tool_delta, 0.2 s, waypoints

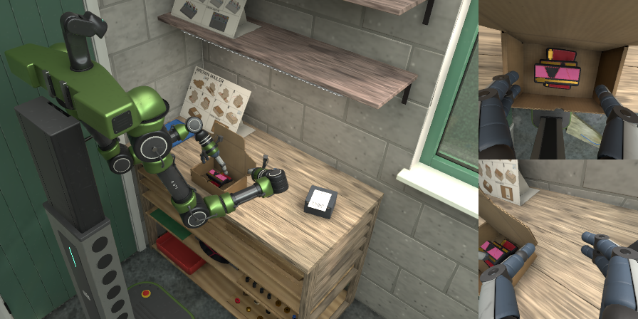R 111 1247 1479, 15 53 84, 98 0 -17, 72, tips 0 -46 146, 12 44 147, -12 44 147. L -110 1297 1578, 16 98 16, 72 -1 -69, 119, tips 0 68 146, 12 -67 146, -12 -67 147. Camera 2274, 0 62 78, 100 0 0

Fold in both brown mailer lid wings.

R500497499499500501500t500500500m500500500 L500493499499503502499t500498500i500503501m500502500
